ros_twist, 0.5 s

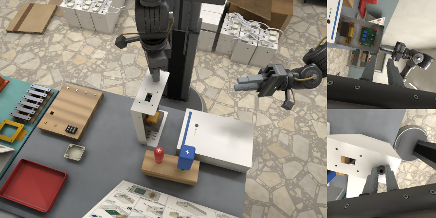R 436 2 276, 0 0 -100, -89 -45 0, 17. L 400 266 259, 33 -94 -1, 1 0 100, 26. Base. Camera 849 121 794, -50 -11 -86, -22 98 0

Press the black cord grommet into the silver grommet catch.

right_twist: {linear: {x: 0.000, y: -0.001, z: -0.025}, angular: {x: -0.01, y: 0.00, z: 0.00}}
right_gripper: {position: 0.000}
left_twist: {linear: {x: 0.000, y: 0.000, z: 0.000}, angular: {x: 0.00, y: 0.00, z: 0.00}}
left_gripper: {position: 0.026}
cmd_vel: {linear: {x: 0.000, y: 0.000}, angular: {z: 0.000}}
